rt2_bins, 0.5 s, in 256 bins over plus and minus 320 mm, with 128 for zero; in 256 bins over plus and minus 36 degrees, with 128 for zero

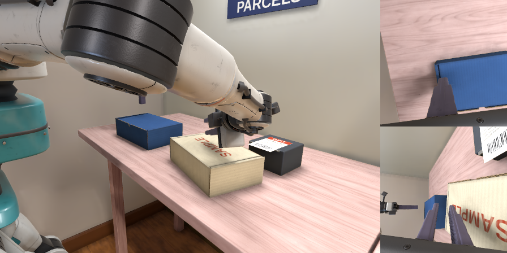R 495 -298 928, 47 80 -37, -19 -32 -93, 24. L 571 158 938, 0 0 -100, -4 -100 0, 0. Base. Camera -12 -722 1110, 68 68 -27, 71 -71 1

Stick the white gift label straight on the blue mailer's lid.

0 131 115 128 139 127 119 207 128 128 128 128 128 128 255 128 128 128
